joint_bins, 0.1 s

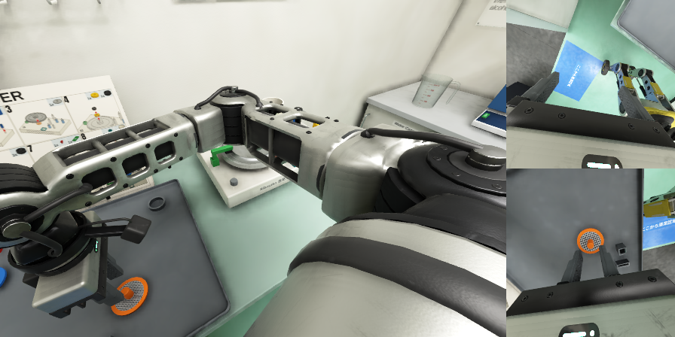R joints 81 15 -85 109 -97 95 24, 339 9 66, -1 0 -100, -94 34 1, 32. L joints 72 117 -53 128 -71 102 -165, 215 440 197, 0 0 -100, 0 -100 0, 110. Torso joints 440. Base. Head -47 42. Camera 97 -61 420, 51 -55 -67, -73 -68 0

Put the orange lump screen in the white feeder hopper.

127 128 127 127 127 127 127 74 128 128 128 128 128 128 128 255 128 128 128 128 128 128
